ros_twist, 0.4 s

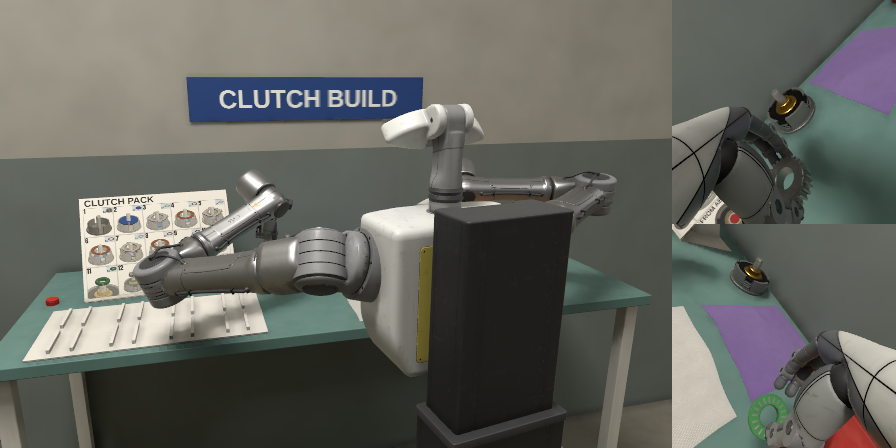R 565 -273 129, 0 0 -100, 93 38 0, 37, tips 14 22 134, 25 74 135, 7 75 135, -11 46 60. L 645 196 123, 3 0 -100, -93 37 -3, 48, tips 13 -18 134, 26 -82 135, 7 -83 135, -11 -47 60. Base. Camera -757 542 564, 90 -36 -25, -37 -93 0

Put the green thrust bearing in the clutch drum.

right_twist: {linear: {x: 0.000, y: 0.000, z: 0.000}, angular: {x: 0.00, y: 0.00, z: 0.00}}
right_gripper: {position: 0.032}
right_thumb: {thumb_x: 0.001, thumb_y: -0.004, thumb_z: 0.003}
right_index: {index_x: -0.001, index_y: -0.001, index_z: 0.001}
right_middle: {middle_x: 0.000, middle_y: -0.005, middle_z: 0.004}
right_ring: {ring_x: 0.000, ring_y: -0.008, ring_z: 0.028}
left_twist: {linear: {x: 0.000, y: 0.000, z: 0.000}, angular: {x: 0.00, y: 0.00, z: 0.00}}
left_gripper: {position: 0.033}
left_thumb: {thumb_x: 0.000, thumb_y: 0.000, thumb_z: 0.000}
left_index: {index_x: 0.000, index_y: 0.000, index_z: 0.000}
left_middle: {middle_x: 0.000, middle_y: 0.000, middle_z: 0.000}
left_ring: {ring_x: 0.000, ring_y: 0.000, ring_z: 0.000}
cmd_vel: {linear: {x: 0.000, y: 0.000}, angular: {z: 0.000}}
